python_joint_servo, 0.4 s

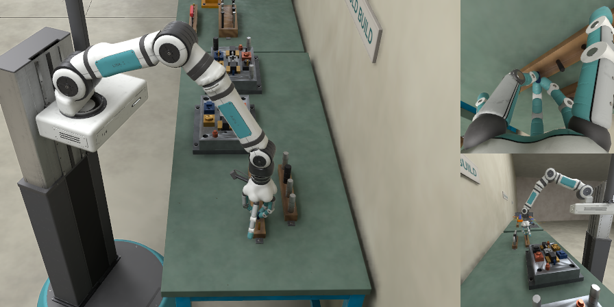R joints -8 58 89 0 33 -18, 629 79 898, 0 0 -100, 90 44 0, 5, tips 0 -9 146, 104 -34 136, 7 10 146, -6 8 146, -104 -34 136. Torso joints 846. Base. Camera 1019 -1078 2164, -30 71 -64, 92 40 1
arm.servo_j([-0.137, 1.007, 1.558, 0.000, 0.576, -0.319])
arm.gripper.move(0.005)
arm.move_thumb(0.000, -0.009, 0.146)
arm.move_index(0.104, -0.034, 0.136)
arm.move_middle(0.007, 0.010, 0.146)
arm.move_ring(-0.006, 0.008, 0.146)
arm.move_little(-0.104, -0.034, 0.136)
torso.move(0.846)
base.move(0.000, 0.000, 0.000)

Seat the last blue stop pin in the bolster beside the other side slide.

arm.servo_j([-0.137, 0.995, 1.564, 0.000, 0.581, -0.320])
arm.gripper.move(0.000)
arm.move_thumb(0.000, 0.005, 0.138)
arm.move_index(0.096, -0.031, 0.142)
arm.move_middle(-0.001, -0.001, 0.138)
arm.move_ring(0.002, -0.003, 0.138)
arm.move_little(-0.094, -0.031, 0.143)
